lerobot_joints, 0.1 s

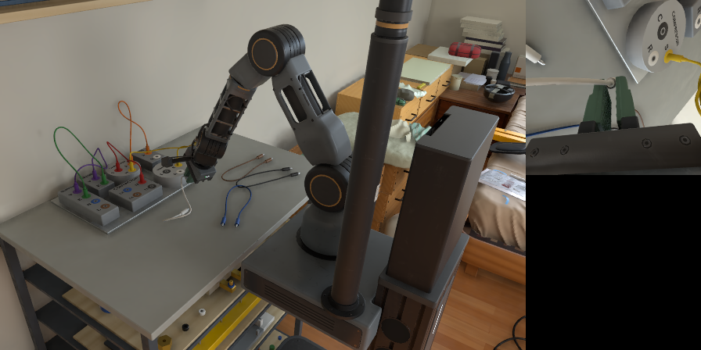R joints 0 28 124 -129 11 58, 533 -26 88, 56 -14 -81, 75 -31 58, 10. Torso joints 518. Base. Camera -283 806 772, 48 -72 -50, -82 -58 4
{"j1.pos": -0.2, "j2.pos": 27.9, "j3.pos": 124.4, "j4.pos": -129.5, "j5.pos": 11.0, "j6.pos": 58.3, "grip.pos": 11, "t1.pos": 518.1, "forward.pos": 0.0, "left.pos": 0.0, "turn_left.pos": 0.0}

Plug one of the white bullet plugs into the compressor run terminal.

{"j1.pos": 3.4, "j2.pos": 28.7, "j3.pos": 120.2, "j4.pos": -132.7, "j5.pos": 2.7, "j6.pos": 71.3, "grip.pos": 0, "t1.pos": 518.1, "forward.pos": 0.0, "left.pos": 0.0, "turn_left.pos": 0.0}
